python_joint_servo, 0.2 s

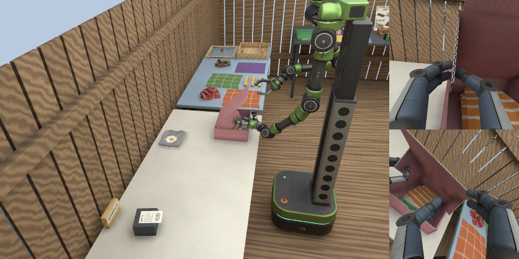R joints -22 -37 128 25 -46 28, 409 -81 310, 95 17 -25, 30 -65 70, 47, tips 0 -33 145, 12 31 146, -12 31 146. L joints -6 -4 51 139 -59 -66, 535 126 169, 99 0 16, 0 -100 1, 0, tips 0 5 141, 12 -10 145, -12 -11 145. Torso joints 828. Base. Camera 306 1863 1299, 24 -79 -56, -97 -24 -7
right.servo_j([-0.389, -0.642, 2.231, 0.432, -0.808, 0.480])
right.gripper.move(0.047)
right.move_thumb(0.000, -0.033, 0.145)
right.move_index(0.012, 0.031, 0.146)
right.move_middle(-0.012, 0.031, 0.146)
left.servo_j([-0.098, -0.074, 0.898, 2.421, -1.033, -1.159])
left.gripper.move(0.000)
left.move_thumb(0.000, 0.005, 0.141)
left.move_index(0.012, -0.010, 0.145)
left.move_middle(-0.012, -0.011, 0.145)
torso.move(0.828)
base.move(0.000, 0.000, 0.000)

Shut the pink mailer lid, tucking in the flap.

right.servo_j([-0.554, -0.522, 2.350, 0.121, -1.157, 0.739])
right.gripper.move(0.052)
right.move_thumb(0.000, -0.035, 0.145)
right.move_index(0.012, 0.034, 0.146)
right.move_middle(-0.012, 0.034, 0.146)
left.servo_j([-0.099, -0.073, 0.898, 2.420, -1.033, -1.158])
left.move_thumb(0.000, -0.003, 0.137)
left.move_index(0.012, -0.002, 0.141)
left.move_middle(-0.012, -0.004, 0.142)
